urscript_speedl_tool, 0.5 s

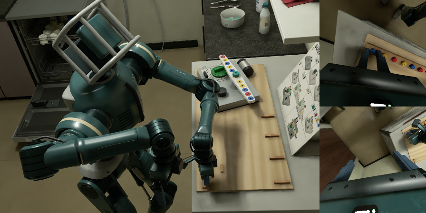R -88 897 672, 0 100 0, 36 0 93, 110. L 22 1194 905, 0 100 0, -13 0 99, 22. Base. Camera 1236, -9 66 74, 99 13 0

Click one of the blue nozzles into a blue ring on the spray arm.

speedl(in_tool([0.000, 0.000, 0.000, 0.00, 0.00, 0.00]), a=5) # right
rq_move(0) # right
speedl(in_tool([0.000, 0.000, 0.014, 0.00, 0.00, 0.00]), a=5) # left
rq_move(250) # left
set_base([0.000, 0.000, 0.000])
